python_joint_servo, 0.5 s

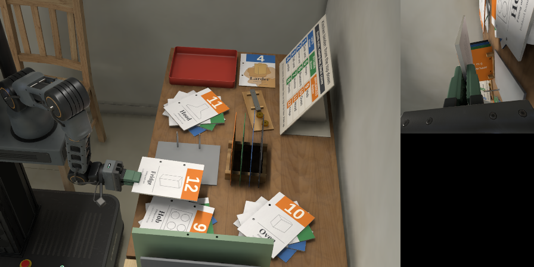R joints 39 57 134 -36 -98 -96, 444 -173 107, 100 -7 -1, -1 0 -100, 4. Torso joints 521. Base. Camera 741 -1237 1464, -6 69 -73, 100 9 0
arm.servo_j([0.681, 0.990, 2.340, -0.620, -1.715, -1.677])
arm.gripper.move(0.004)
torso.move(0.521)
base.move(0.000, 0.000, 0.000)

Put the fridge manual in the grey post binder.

arm.servo_j([0.244, 0.994, 2.386, -0.240, -1.801, -1.625])
arm.gripper.move(0.000)
